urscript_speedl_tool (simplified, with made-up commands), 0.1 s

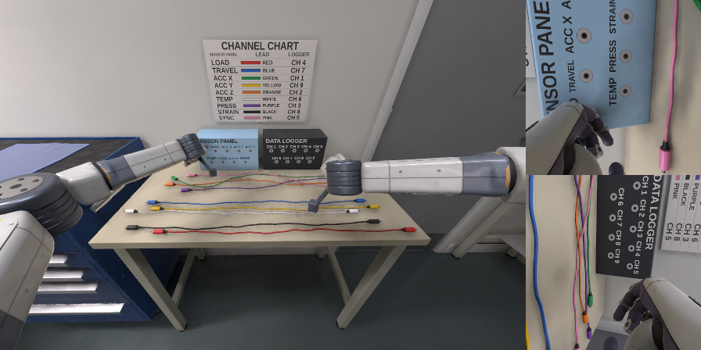R 262 333 473, 71 61 36, -39 -8 92, 11, tips 17 29 106, 17 66 108, 6 43 75, -10 40 66, -21 39 59. L -302 362 647, -67 66 33, -39 6 -92, 11, tips 17 -28 106, 17 -65 107, 6 -44 74, -10 -40 66, -22 -39 60. Base. Head 0 34. Camera 433, 0 55 83, 100 0 0

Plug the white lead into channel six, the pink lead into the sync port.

right: speedl(in_tool([-0.008, -0.132, 0.088, 0.64, 0.15, 0.30]), a=5)
right: rq_move(226)
right: set_thumb([0.000, 0.000, 0.000])
right: set_index([0.000, 0.000, 0.000])
right: set_middle([0.000, 0.000, 0.000])
right: set_ring([0.000, 0.000, 0.000])
right: set_little([0.000, 0.000, 0.000])
left: speedl(in_tool([0.000, 0.000, 0.000, 0.00, 0.00, 0.00]), a=5)
left: rq_move(221)
left: set_thumb([0.000, 0.000, 0.000])
left: set_index([0.000, 0.000, 0.000])
left: set_middle([0.000, 0.000, 0.000])
left: set_ring([0.000, 0.000, 0.000])
left: set_little([0.000, 0.000, 0.000])
set_base([0.000, 0.000, 0.00])
set_head([0.00, 0.00])
